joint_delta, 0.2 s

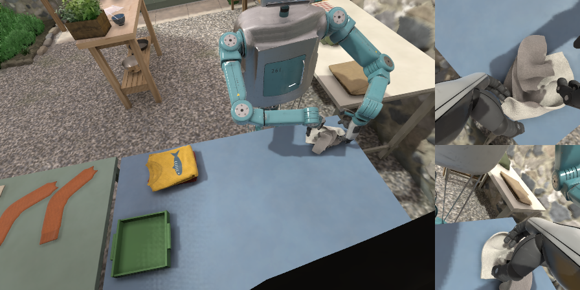R joints 65 11 -83 87 88 -61 -49, 352 86 68, -2 3 -100, -43 90 3, 53, tips 15 13 124, 21 80 125, 4 81 126. L joints 51 40 -60 96 63 -98 40, 381 222 50, -71 9 -70, -69 8 72, 60, tips 15 -10 125, 21 -85 126, 4 -85 125. Torso joints 336. Base. Camera 948 -444 938, -60 4 -80, 23 97 -12

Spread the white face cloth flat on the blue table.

R500500500501499500501501t500500500i500500500m500501500 L487517504534483520513501t500500500i500500500m500500500 B500500500
